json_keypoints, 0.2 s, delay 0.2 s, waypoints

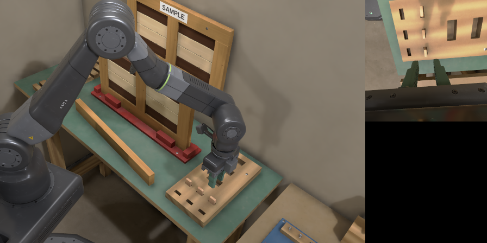R 288 -517 133, 0 1 -100, 95 -33 0, 28. Base. Camera -413 -644 973, 70 25 -66, 40 -91 8
{"arm": {"points": [288.2, -517.5, 252.7, 265.5, -508.9, 132.8, 310.8, -524.6, 132.7]}, "base": [0.0, 0.0, 0.000]}

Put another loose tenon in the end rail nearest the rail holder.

{"arm": {"points": [285.6, -520.6, 198.6, 262.7, -512.3, 78.7, 307.9, -528.1, 78.5]}, "base": [0.6, 0.0, 0.000]}
